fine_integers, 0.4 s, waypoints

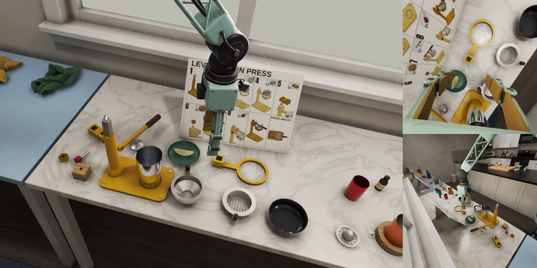R 569 -688 154, -2 1 -100, -94 -34 1, 100. Base. Camera -138 -768 879, 70 11 -71, 23 -97 8
56918,-68844,15363,-25723,18002,319,10037,0,0,0

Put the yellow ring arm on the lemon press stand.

59630,-72690,9260,-22182,22216,-41,10038,-1,0,-1
